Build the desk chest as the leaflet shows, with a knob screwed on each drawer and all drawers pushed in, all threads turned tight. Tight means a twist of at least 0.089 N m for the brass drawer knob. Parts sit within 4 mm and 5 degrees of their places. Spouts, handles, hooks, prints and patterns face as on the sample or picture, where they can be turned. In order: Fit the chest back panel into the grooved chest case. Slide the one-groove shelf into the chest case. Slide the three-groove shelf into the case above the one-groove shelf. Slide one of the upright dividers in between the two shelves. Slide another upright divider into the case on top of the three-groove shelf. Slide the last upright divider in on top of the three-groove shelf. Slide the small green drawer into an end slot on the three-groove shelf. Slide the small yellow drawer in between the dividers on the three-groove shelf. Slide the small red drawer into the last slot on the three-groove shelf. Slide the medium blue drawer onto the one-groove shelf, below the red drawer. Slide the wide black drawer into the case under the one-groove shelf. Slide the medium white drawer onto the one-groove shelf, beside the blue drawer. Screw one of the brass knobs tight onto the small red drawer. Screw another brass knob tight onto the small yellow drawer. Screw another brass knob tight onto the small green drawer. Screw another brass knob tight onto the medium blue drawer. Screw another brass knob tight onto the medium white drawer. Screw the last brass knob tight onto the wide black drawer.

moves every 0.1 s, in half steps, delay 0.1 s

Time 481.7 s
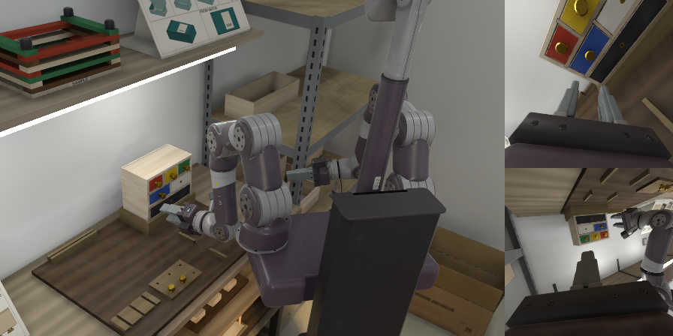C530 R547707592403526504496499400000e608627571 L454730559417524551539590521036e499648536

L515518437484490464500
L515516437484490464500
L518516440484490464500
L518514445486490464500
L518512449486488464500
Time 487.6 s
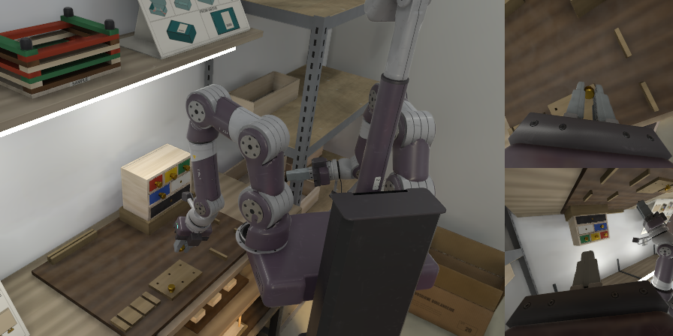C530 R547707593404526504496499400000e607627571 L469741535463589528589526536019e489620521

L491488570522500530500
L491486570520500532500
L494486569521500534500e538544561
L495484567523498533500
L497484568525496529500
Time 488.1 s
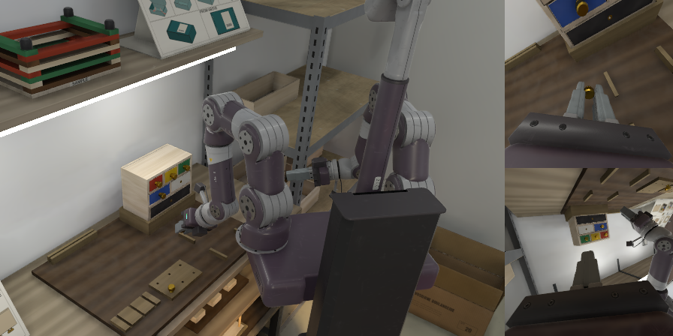C530 R547707593404526504496499400000e607627571 L467738554441568544580541543019e497629534

L499482566526496528500
L501482567528496526500
L501480567529494525500
L501478567529494525500
L504476571526496528500
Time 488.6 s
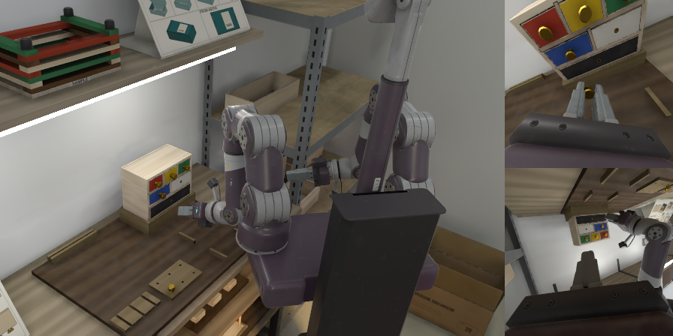C530 R547707593404526504496499400000e608627571 L466733571426540554567548557019e508641545

L506474571524496531500
L510472573522494532500
L510472566519494529500
L508478551513496520500
L506486533509498514500
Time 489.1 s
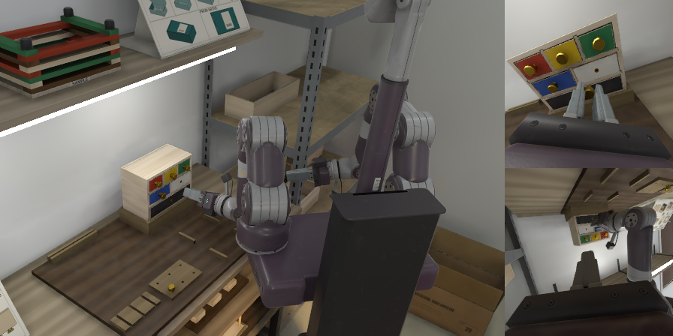C530 R547707593404526504496499400000e608627571 L468727590417508554551551570019e518654552

L503492514
L501496503
hold
hold
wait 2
L499498497
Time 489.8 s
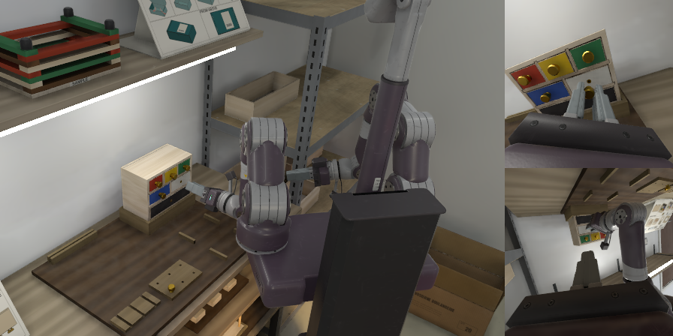C530 R547707593404526504496499400000e608627571 L469725594416501554547551572019e519657554

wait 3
L497498501505500498500
L492498503510500496500
L486498507517500490500
L483496510523500486500
L483496510522500487500
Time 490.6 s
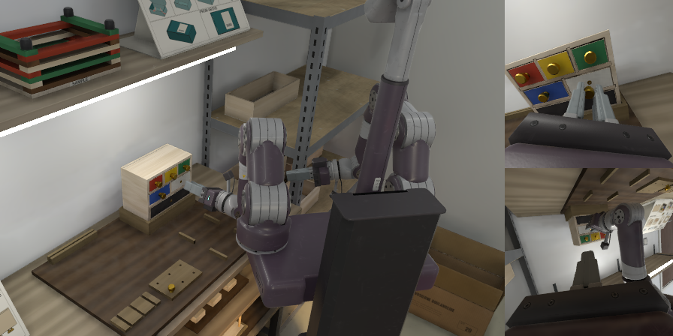C530 R548707593404526504496499400000e608627571 L467726595416500554548544576019e518657554

L486498509517500490500
L489498506511500494500
L491498505509500495500
L492498503506500496500
L492498503503500497500
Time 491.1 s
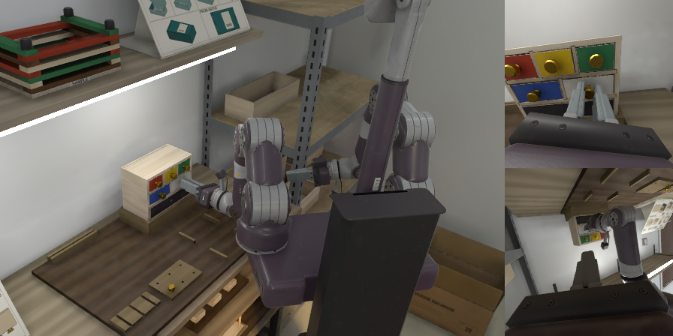C530 R547707593404526504496499400000e608627571 L463725598416499554551529581019e515658554

L496498500503500499500
hold
hold
L498498499464500524500
L498498499427500548500
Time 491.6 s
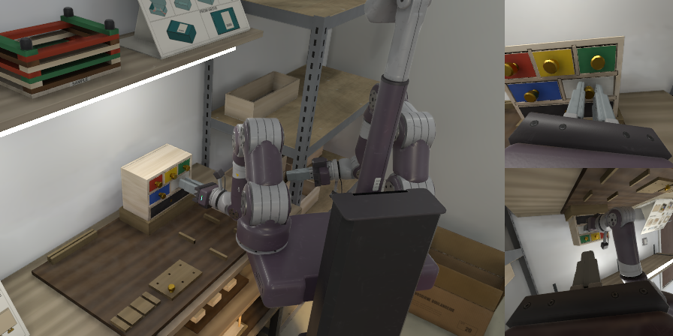C530 R548707593404526504496499400000e608627571 L462725599416500554552526581019e514658554

L498498499409500560500
L498498499409500560500
L498498499409500560500
L499498497414500558500
L507496494444500538500
